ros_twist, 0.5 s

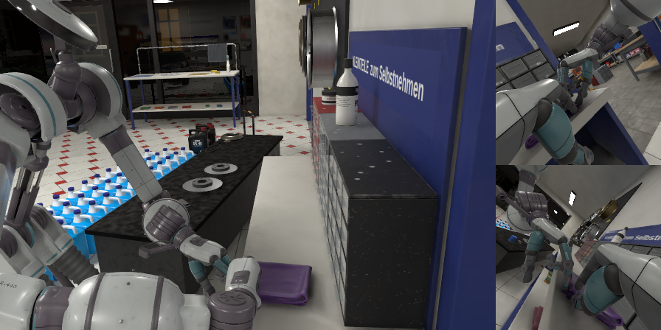R 671 -342 859, 14 60 -79, 3 79 61, 2, tips 21 42 153, 24 75 155, 9 54 93. L 604 -295 822, 46 -26 -84, -73 42 -53, 54, tips 21 -8 153, 21 -109 154, 9 -54 93. Camera 765 -1116 1422, -11 95 -31, 99 10 -5

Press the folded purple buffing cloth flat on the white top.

right_twist: {linear: {x: 0.001, y: 0.001, z: 0.001}, angular: {x: 0.00, y: 0.00, z: 0.00}}
right_gripper: {position: 0.008}
right_thumb: {thumb_x: 0.000, thumb_y: 0.000, thumb_z: 0.000}
right_index: {index_x: 0.000, index_y: 0.000, index_z: 0.000}
right_middle: {middle_x: 0.000, middle_y: 0.000, middle_z: 0.000}
left_twist: {linear: {x: 0.001, y: -0.010, z: -0.001}, angular: {x: 0.00, y: 0.00, z: 0.00}}
left_gripper: {position: 0.053}
left_thumb: {thumb_x: 0.000, thumb_y: 0.000, thumb_z: 0.000}
left_index: {index_x: 0.001, index_y: 0.002, index_z: 0.000}
left_middle: {middle_x: 0.000, middle_y: 0.000, middle_z: 0.000}
